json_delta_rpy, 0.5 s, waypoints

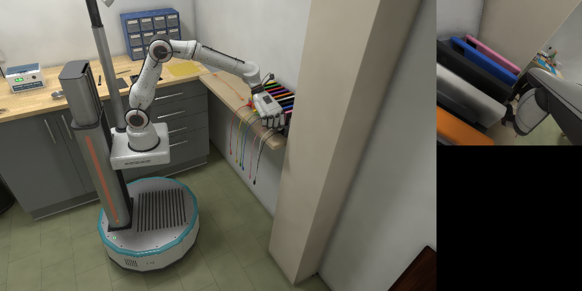R 701 -179 925, 13 -1 -99, 34 -94 5, 1, tips 23 50 155, 26 81 157, 9 64 89, -15 61 80, -31 59 72. Base. Camera 241 -1273 1728, 13 78 -61, 98 -18 -1

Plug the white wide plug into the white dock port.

{"arm": {"position": {"x": 0.5, "y": -2.0, "z": 0.0}, "grip": 0.00, "thumb": {"thumb_x": 1.7, "thumb_y": 8.8, "thumb_z": -4.1}, "index": {"index_x": 1.3, "index_y": -8.1, "index_z": -4.1}, "middle": {"middle_x": 0.0, "middle_y": 0.1, "middle_z": 0.0}, "ring": {"ring_x": -0.3, "ring_y": 0.4, "ring_z": -0.3}, "little": {"little_x": 0.6, "little_y": 0.0, "little_z": -0.1}}, "base": {"forward": 0.1, "left": 0.1, "turn_left": 0.0}}
